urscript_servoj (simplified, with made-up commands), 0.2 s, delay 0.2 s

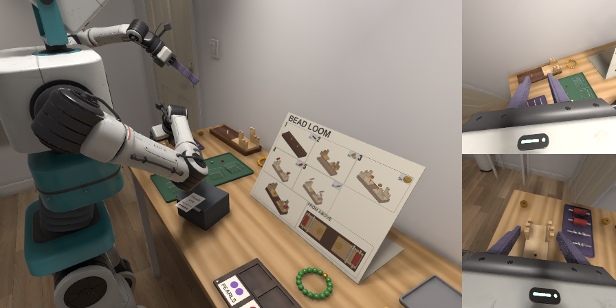R joints 47 -7 -71 81 -122 62 -23, 353 269 58, -6 68 -74, 100 9 0, 97. L joints 120 72 -103 127 -106 65 49, 516 262 314, 69 -14 -71, -20 -98 0, 46. Torso joints 400. Camera 44 -791 586, 46 75 -47, 85 -53 -2
right: servoj([0.8147, -0.1139, -1.2312, 1.4181, -2.1284, 1.0840, -0.3928])
right: rq_move(61)
left: servoj([2.0924, 1.2588, -1.8051, 2.2204, -1.8535, 1.1305, 0.8620])
left: rq_move(163)
set_torso([0.400])

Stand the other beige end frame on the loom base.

right: servoj([0.8076, -0.1329, -1.2418, 1.3849, -2.1368, 1.0638, -0.4013])
